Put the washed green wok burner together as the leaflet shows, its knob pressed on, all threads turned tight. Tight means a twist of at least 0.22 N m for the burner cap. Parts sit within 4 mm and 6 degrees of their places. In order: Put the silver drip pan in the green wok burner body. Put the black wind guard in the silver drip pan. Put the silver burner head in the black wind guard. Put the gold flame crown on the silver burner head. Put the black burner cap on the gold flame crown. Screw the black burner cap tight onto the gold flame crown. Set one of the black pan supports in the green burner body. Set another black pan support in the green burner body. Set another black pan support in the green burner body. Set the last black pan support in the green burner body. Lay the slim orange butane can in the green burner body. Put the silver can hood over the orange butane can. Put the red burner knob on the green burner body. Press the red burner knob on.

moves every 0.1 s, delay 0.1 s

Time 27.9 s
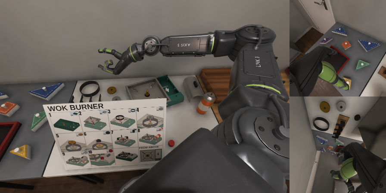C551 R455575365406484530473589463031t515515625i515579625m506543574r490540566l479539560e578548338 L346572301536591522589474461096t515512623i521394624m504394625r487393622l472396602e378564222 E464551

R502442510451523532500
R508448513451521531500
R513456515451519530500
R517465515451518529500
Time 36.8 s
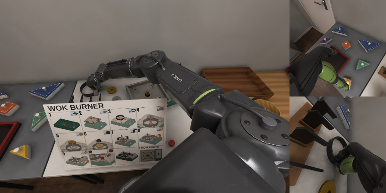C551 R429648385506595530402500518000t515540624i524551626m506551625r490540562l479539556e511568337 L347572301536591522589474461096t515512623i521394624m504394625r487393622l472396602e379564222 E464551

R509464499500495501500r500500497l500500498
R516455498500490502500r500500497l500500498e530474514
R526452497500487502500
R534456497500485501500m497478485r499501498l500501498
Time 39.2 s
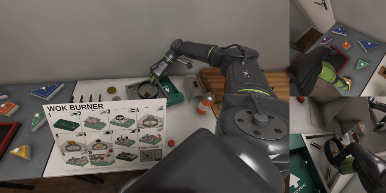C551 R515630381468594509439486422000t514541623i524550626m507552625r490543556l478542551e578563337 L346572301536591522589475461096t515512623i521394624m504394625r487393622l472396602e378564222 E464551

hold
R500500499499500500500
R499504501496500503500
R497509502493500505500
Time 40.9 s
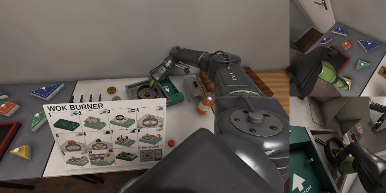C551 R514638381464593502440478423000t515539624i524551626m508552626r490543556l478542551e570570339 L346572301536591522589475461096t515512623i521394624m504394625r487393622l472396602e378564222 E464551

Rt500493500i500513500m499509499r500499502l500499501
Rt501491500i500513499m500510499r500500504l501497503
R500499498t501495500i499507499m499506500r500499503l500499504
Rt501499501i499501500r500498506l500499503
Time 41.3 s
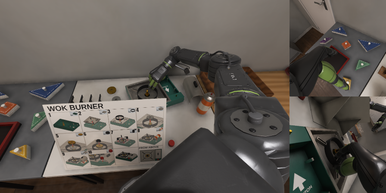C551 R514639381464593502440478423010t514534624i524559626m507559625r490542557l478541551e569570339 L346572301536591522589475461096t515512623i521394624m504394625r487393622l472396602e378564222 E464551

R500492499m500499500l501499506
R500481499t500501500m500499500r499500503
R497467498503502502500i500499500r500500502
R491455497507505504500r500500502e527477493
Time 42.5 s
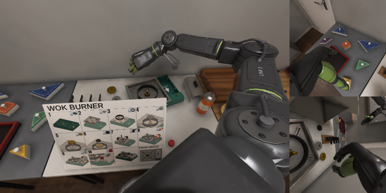C551 R487607381457579543424494435015t515532624i523562626m506562625r490541566l479539559e584558334 L346572301536591522589474461096t515512623i521394624m504394625r487393622l472396602e378563222 E464551

R492507497508505502500
R497503498
hold
R501500499500500500500
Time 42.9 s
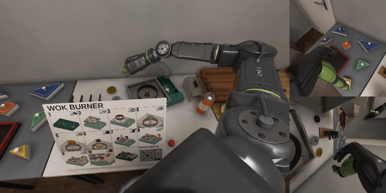C551 R482609381458572556419499441015t515532624i523562626m506562625r490541566l479539559e584558334 L346571301536591522589475461096t515512623i521394624m504394625r487393622l472396602e378563222 E464551

R501499499
B498496500
B492487501
B485476503
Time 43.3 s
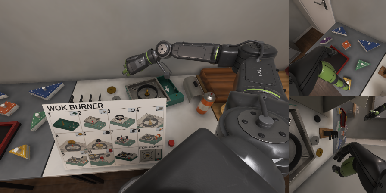C551 R482610381458572556419499441015t515532624i523562626m506562625r490541566l479539559e585558334 L346572301536591522589474461096t515512623i521394624m504394625r487393622l472396602e379563222 E464551

B483472503
B487478502
hold
hold
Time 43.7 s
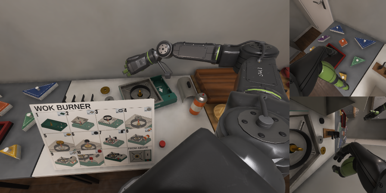C551 R482609380458571556419498441015t515532624i523562626m506562625r490541566l479539559e583558334 L347570301535591522589475461096t515512623i521394624m504394625r487393622l472396602e376563222 E464551

hold
hold
hold
hold
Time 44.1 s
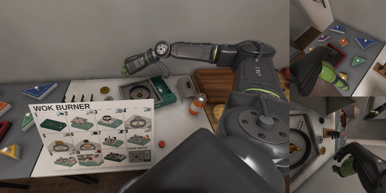C551 R482610380459572556419499441015t515532624i523562626m506562625r490541566l479539559e585558335 L346573301536590522588474462096t515512623i521394624m504394625r487393622l472396602e380563222 E464551

hold
hold
hold
hold
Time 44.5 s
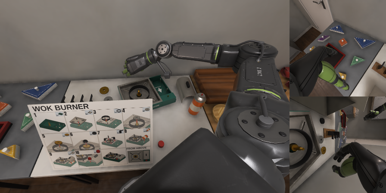C551 R482610381458572556419499441015t515532624i523562626m506562625r490541566l479539559e584558334 L346571301535591522589475461096t515512623i521394624m504394625r487393622l472396602e377563222 E464551

Ri500501500
Rt500493502i500509502m500495496
Rt500479503i498524503m499484482 L502498498
Rt500465501i495535500m499481465
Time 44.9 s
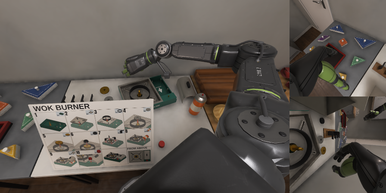C551 R482610380458572556419499441017t515530625i523564626m506561624r490541566l479539559e585558334 L346572301536591522589475461096t515512623i521394624m504394625r487393622l472396602e379563222 E464551

Rt500464497i495533496m499488462
Rm501497470
Ri496509497m501500486
Rm501500494
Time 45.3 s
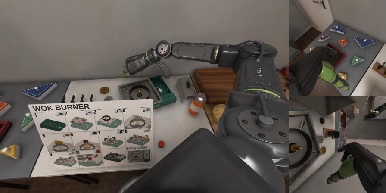C551 R482610381458572556419499441062t515495625i519600626m505542586r490541566l479539559e584558334 L346571301536591522589475461096t515512623i521394624m504394625r487393622l472396602e378563222 E464551

Rm500501497
hold
R499497498t500507501i499493502
R492492494498501498500t500511501i499489501
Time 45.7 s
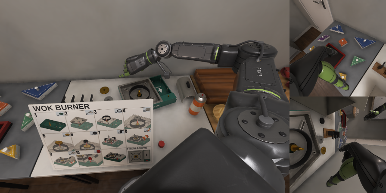C551 R482610380458572556419499441071t515488623i516606624m506544575r490541566l479539559e584558334 L346571301536591522589475461096t515512623i521394624m504394625r487393622l472396602e378563222 E464551

R482489488496501497500t500515501i500486501
R468493481495501497500t500503501i500497501
R460502476495501496500t501517501i501483501m500500498r500500498l500501499
R458512475496501496500t500503500i500497500m501500500r500499500l500501500e464499516
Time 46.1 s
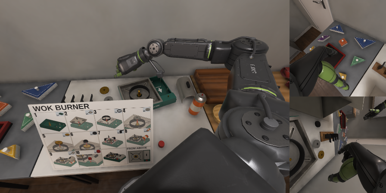C551 R472608375462577552418499442054t515500625i515594626m506544574r490541566l479539559e579557337 L346571301536591522589475461096t515512623i521394624m504394625r487393622l472396602e378563222 E464551

R461522477496501497500t501519499i501481499m500500498r500500499l500500499e463502514
R466531480496501498500t500494499i500507499m500499500e464508511
R472538482496501498500t500496499i500505499m500500501r500500501l500500501e465513508
R479542486497501498500t499492499l500500501
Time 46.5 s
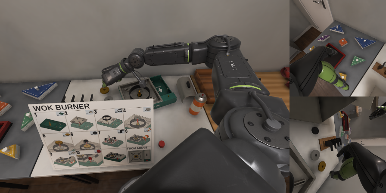C551 R457617366466581548418500443033t516513625i516580626m506544573r490540565l479539558e564558343 L347571301536591522589474461096t515512623i521394624m504394625r487393622l472396602e379563222 E464551

R485543490497501498500m500500501
R492538494
R497526497499500500500
R500512498
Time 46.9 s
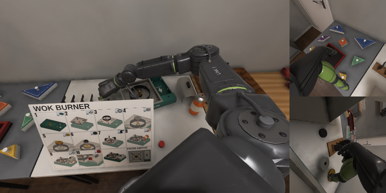C551 R450637362470584545417500444045t515506624i515589625m506544574r490540566l479539559e553566344 L347572301536591522589474461096t515512623i521394624m504394625r487393622l472396602e379563222 E464551

R501502499500500500500
hold
hold
R500507501
R499515503
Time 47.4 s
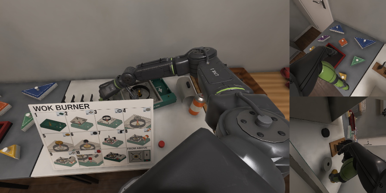C551 R450639362470584544417500444045t515506624i515589625m506543574r490540566l479539559e552568344 L347571301536591522589475461096t515512623i521394624m504394625r487393622l472396602e379563222 E464551

R498518504
R499517504500500500500
R499514503
R499511502
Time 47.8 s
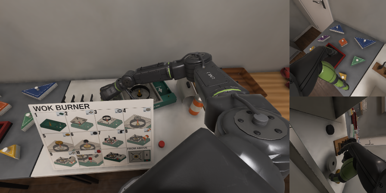C551 R449646364470585544417500444045t515506624i515589625m506543574r490540566l479539559e549573343 L347572301536591522589475461096t515512623i521394624m504394625r487393622l472396602e379563222 E464551

R500506501
hold
hold
Rt500506500i499495500
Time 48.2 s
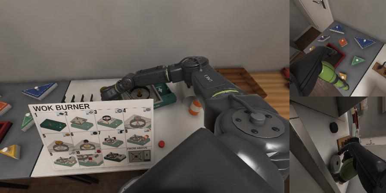C551 R449650364470585544417500444045t515506624i515589625m506543574r490540566l479539559e548575342 L347572301536591522589475461096t515512623i521394624m504394625r487393622l472396602e379563222 E464551

hold
Rt500506500i500495500
Rt500505500i500495500
Ri500495500
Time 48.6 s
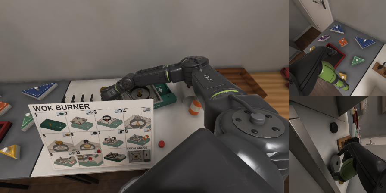C551 R449650364470585544417500444037t515512624i515583625m506543574r490540566l479539559e548575342 L347572301536591522589475461096t515512623i521394624m504394625r487393622l472396602e379563222 E464551

Rt500503500i500495500
Rt500503500i500495500
Rt500503500i500499500
Rt501504500i501495500
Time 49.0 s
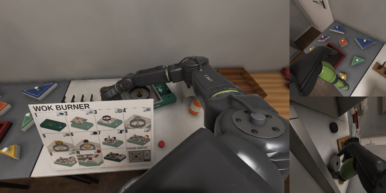C551 R449650364470585544417500444032t515514624i515579625m506543574r490540566l479539559e548575342 L347572301536591522589475461096t515512623i521394624m504394625r487393622l472396602e379563222 E464551

Rt502515498i502485498m500500497r500500498l500500498
Rt502525495i503474494r500500497
Rt502528494i503472493m500500497l501500497
R501497499t502530493i503471492m500500497r500500497
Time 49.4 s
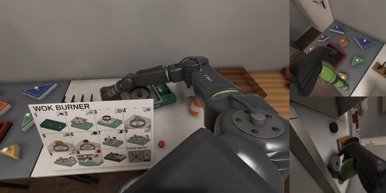C551 R449650364470585544417500444029t515516624i515576625m506544572r490540564l478539558e548575342 L347572301536591522589475461096t515512623i521394624m504394625r487393622l472396602e379563222 E464551

R501488499m500500497r500500497l501501498e500491503
R502476499m500500497r500500497l501501498e502484505
R505463499m500500497r500500497l500500498e509478505
R511454500500499500500m500500497r500500497l500500498
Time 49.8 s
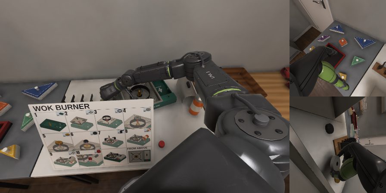C551 R449643364470585544417500444028t515516624i515576625m506544568r490540561l479540555e549571343 L347571301536591522589474461096t515512623i521394624m504394625r487393622l472396602e379563222 E464551

R516450500
R521451500m500500497r500501498l500501498
R528455501
R534460501500499500500
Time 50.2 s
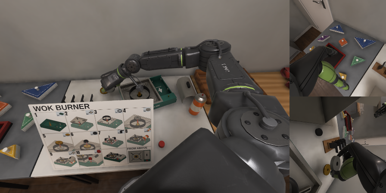C551 R455625365470585544418500443029t515516624i515576625m506544565r491540558l479540553e559561344 L347572301536591522589474461096t515512623i521394624m504394625r487393622l472396602e379563222 E464551

R541468502m500501499r499501499l500501499e535485490
R546477503500499499500
R550489503
R550502503499498500500m500501499r500501499
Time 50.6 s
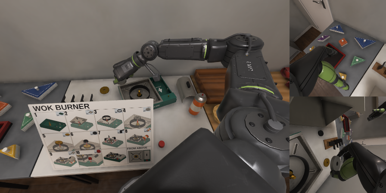C551 R474610366469584544418500442029t515516624i515576625m506544563r490541557l478542551e576555339 L347571301536591522589475461096t515512623i521394624m504394625r487393622l472396602e378563222 E464551

R546518503
R538529502500499500500
R525531501
R513526501
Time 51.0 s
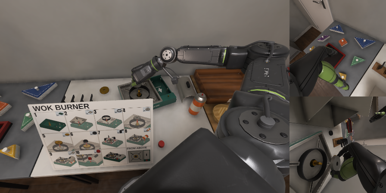C551 R493619368468585543419500441029t515516624i515576625m506545562r490542556l478542551e589556331 L346571301536591522589475461096t515512623i521394624m504394625r487393622l472396602e378563222 E464551

R505514500
R501504499
hold
hold
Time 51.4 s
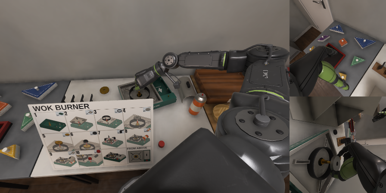C551 R495625368468585543419500441029t515516624i515576625m506545562r490542556l478542551e590558330 L346571301536591522589475461096t515512623i521394624m504394625r487393622l472396602e378563222 E464551

hold
R500498499
R499498499
R498498499
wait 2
